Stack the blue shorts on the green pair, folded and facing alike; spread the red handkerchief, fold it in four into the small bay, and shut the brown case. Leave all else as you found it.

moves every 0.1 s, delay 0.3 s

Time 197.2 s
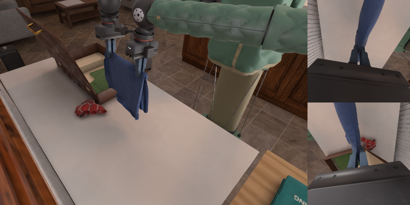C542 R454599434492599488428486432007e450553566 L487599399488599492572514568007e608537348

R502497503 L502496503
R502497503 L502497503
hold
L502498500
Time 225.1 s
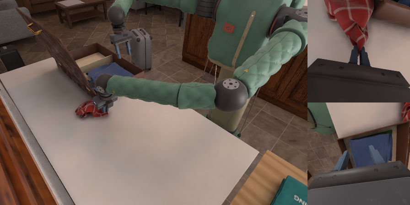C542 R458630495512598487428500431060e471572627 L439670424480596520572500569007e570598373

L519474484499500498500
L519472484498500498500
L519471484
L520470484499501498500
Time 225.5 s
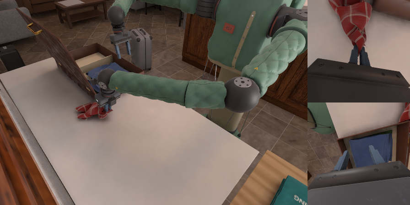C542 R458630495512598487428500431060e471573627 L446661418482597518572500569007e576591365

L521470484498501498500
L521470484498500498500e509484491
L521470484e511483490
L521469484499500498500
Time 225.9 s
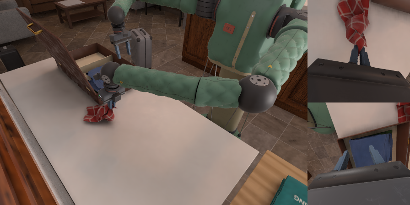C542 R458630495512598487428500431060e471573627 L453650411485598516573500569007e582584359

L521471486498500498500
L520471485498500498500
L520472487498500498500
L521471487498500498500
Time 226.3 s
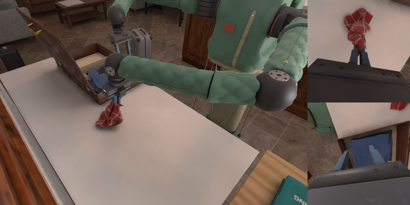C542 R458630495512598487428500431060e471572628 L461638404487598513573500569007e589576353

L522471489498500498500e510485494
L523471489498500498500e511483494
L523470490498500498500
L524470489498500498500
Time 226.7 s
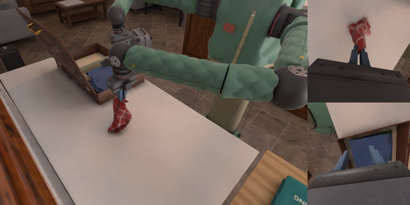C542 R458630495512598487428500431060e471572628 L470627399489599510573500569007e596569349

L524471490498500498500
L525471491498500497500
L525470492498500497500e509484497
L525470492498500498500e512483496
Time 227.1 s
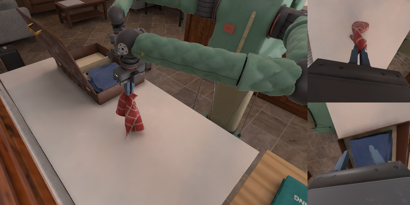C542 R458630495512598487428499431060e471573628 L479615395492599507573501569007e603562345

L526469492498500498500
L526470493498500497500
L526470494498500498500
L527470494497500498500
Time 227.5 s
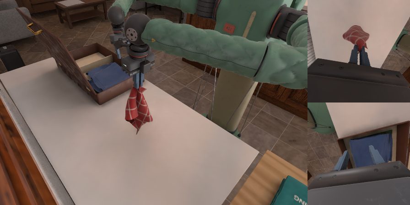C542 R458630495512598487428500431060e471573628 L489603391495600504572501569007e611554342

L526471494497500498500
L517481497e505490500
L507492499500500499500
hold
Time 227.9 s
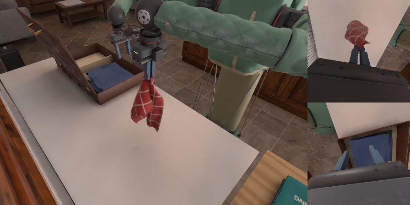C542 R458630495512598487428500431060e471573628 L499591388498600501572501569007e618548340

hold
hold
hold
L503499500
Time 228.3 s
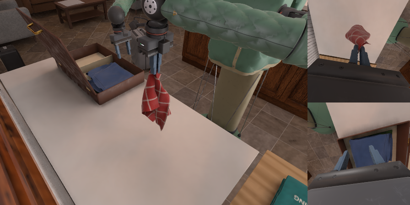C542 R458630495512598487428500431060e471573628 L502588388499600500573500569007e619546341

L503499499
L503499499
hold
hold
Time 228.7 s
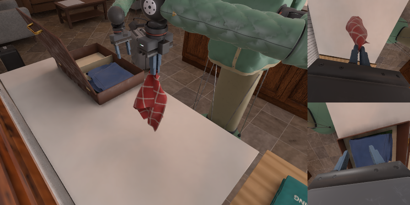C542 R459630495512598487428500431060e471573628 L502588388499600500572500569007e619546340

hold
hold
hold
hold
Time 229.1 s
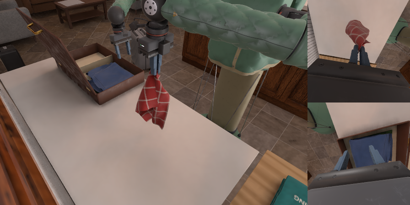C542 R458630495512598487428500431060e471573628 L502588388499600500572500569007e619546340

hold
hold
hold
hold
